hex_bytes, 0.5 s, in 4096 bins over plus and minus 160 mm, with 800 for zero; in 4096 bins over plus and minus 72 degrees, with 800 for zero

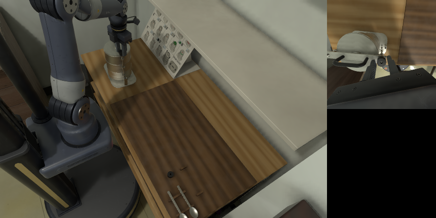R -153 694 844, -1 100 1, 74 1 -67, 33. Base. Camera 907, 5 80 59, 100 -7 0

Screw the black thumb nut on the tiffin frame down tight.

8018028097FE7FE7F7FF7800800800
